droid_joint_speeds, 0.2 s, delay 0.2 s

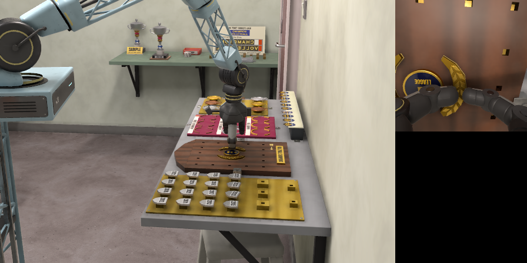R joints -18 62 14 87 -18 31 -40, 715 359 25, 1 6 -100, 18 98 6, 5, tips 0 -16 158, 30 123 158, 0 12 160, -30 123 159. Torso joints 587. Base. Camera 469 -1408 651, 6 95 -30, 100 -7 0

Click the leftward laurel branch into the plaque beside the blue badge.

[-0.02, 0.10, -0.01, -0.07, -0.01, -0.03, 0.00, 0.98, 0.000, 0.000, 0.000, 0.000, 0.000, 0.000, 0.000, 0.000, 0.000, 0.000, -0.002, 0.005, -0.001, 0.000, 0.000, 0.00]
